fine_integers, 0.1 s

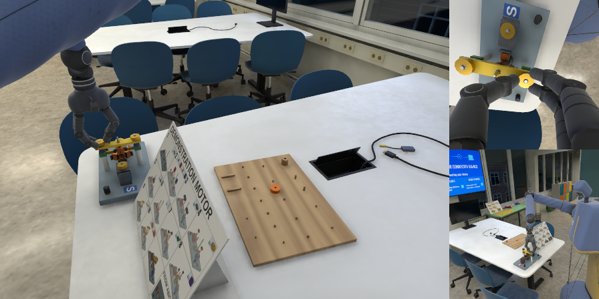R 616 47 148, 0 1 -100, -86 50 0, 15, tips 0 -19 176, 15 18 178, -15 19 178. Base. Camera 123 -710 650, 71 42 -56, 51 -86 -1
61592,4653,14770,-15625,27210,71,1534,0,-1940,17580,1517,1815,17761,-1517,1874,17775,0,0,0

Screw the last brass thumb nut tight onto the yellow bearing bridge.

61493,4544,14800,-9657,29854,80,35,0,6,16680,1517,191,17142,-1517,46,17062,3,-12,-2
